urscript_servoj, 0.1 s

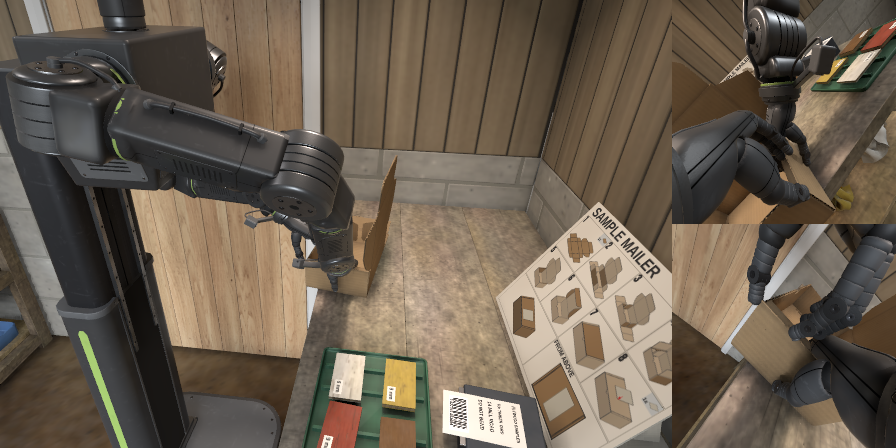R joints 80 1 -140 84 -23 -3 108, 387 94 837, 1 6 -100, 5 100 6, 4, tips 15 38 103, 19 56 107, 2 54 108, -12 53 104, -21 56 92. L joints -32 13 -18 132 -3 -44 4, 336 102 906, 26 -9 -96, -91 31 -28, 37, tips 13 -5 104, 17 -53 105, 4 -56 106, -10 -50 102, -23 -49 92. Torso joints 851. Base. Camera 465 -686 1440, -9 87 -48, 99 11 2
servoj([1.3977, 0.0125, -2.4466, 1.4605, -0.4028, -0.0516, 1.8847]) # right
rq_move(242) # right
set_thumb([0.015, 0.038, 0.103]) # right
set_index([0.019, 0.056, 0.107]) # right
set_middle([0.002, 0.054, 0.108]) # right
set_ring([-0.012, 0.053, 0.104]) # right
set_little([-0.021, 0.056, 0.092]) # right
servoj([-0.5619, 0.2183, -0.3152, 2.2959, -0.0563, -0.7700, 0.0760]) # left
rq_move(138) # left
set_thumb([0.013, -0.005, 0.104]) # left
set_index([0.017, -0.053, 0.105]) # left
set_middle([0.004, -0.056, 0.106]) # left
set_ring([-0.010, -0.050, 0.102]) # left
set_little([-0.023, -0.049, 0.092]) # left
set_torso([0.851])
set_base([0.000, 0.000, 0.0000])

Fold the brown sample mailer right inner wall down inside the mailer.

servoj([1.4008, 0.0076, -2.4515, 1.4595, -0.3987, -0.0526, 1.8880]) # right
rq_move(255) # right
set_thumb([0.015, 0.052, 0.096]) # right
set_index([0.018, 0.047, 0.105]) # right
set_middle([0.003, 0.051, 0.106]) # right
set_ring([-0.011, 0.048, 0.103]) # right
set_little([-0.018, 0.057, 0.092]) # right
servoj([-0.5595, 0.2183, -0.3146, 2.2798, -0.0537, -0.7620, 0.0773]) # left
rq_move(190) # left
set_thumb([0.013, -0.006, 0.105]) # left
set_index([0.017, -0.048, 0.105]) # left
set_middle([0.004, -0.049, 0.105]) # left
set_ring([-0.010, -0.045, 0.102]) # left
set_little([-0.023, -0.044, 0.092]) # left
set_base([0.000, 0.000, -0.0001])
